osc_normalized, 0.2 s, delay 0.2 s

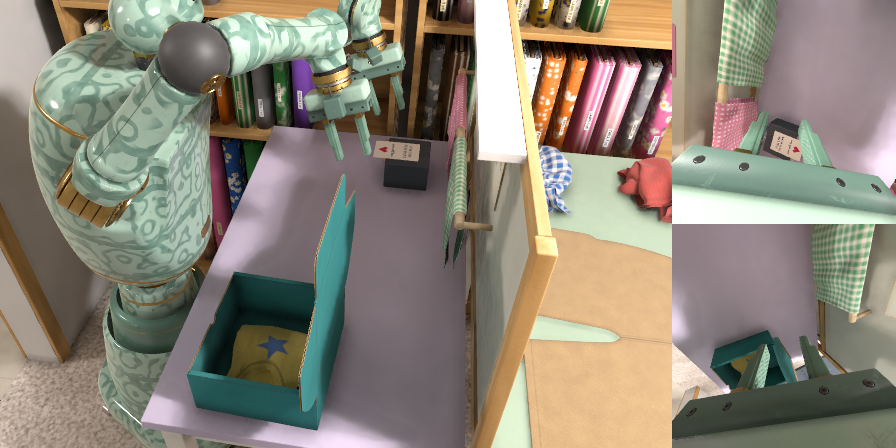R 485 -37 321, 30 -22 -93, 95 -3 31, 43. L 538 175 296, 34 -14 -93, -94 0 -35, 43. Base. Camera 577 -940 944, -10 74 -66, 99 14 0

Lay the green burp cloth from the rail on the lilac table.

[0.085, -0.014, -0.006, -0.007, -0.009, -0.014, 0.22, 0.063, -0.026, 0.004, 0.003, -0.014, -0.014, 0.22, 0.000, 0.000, 0.000]
